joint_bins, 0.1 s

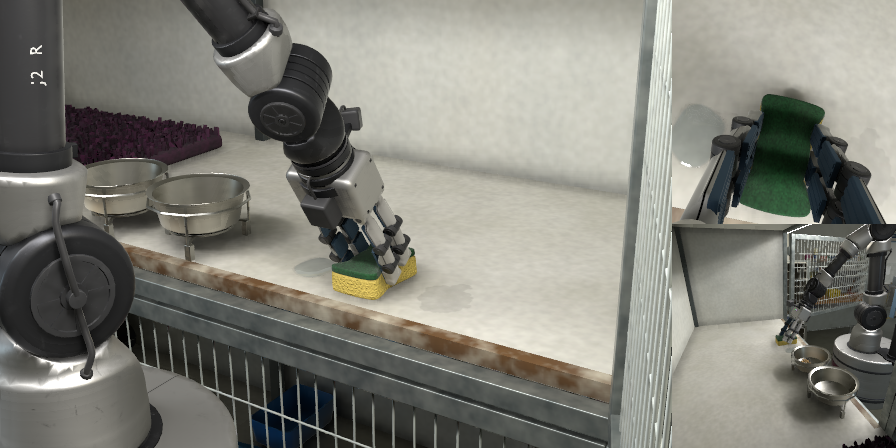R joints 19 -2 144 -125 -12 -72, 409 -85 35, 54 0 -84, 2 -100 1, 46. Torso joints 377. Camera -411 -624 433, 76 55 -34, 57 -82 -3

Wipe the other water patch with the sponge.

121 127 130 138 128 118 93 128
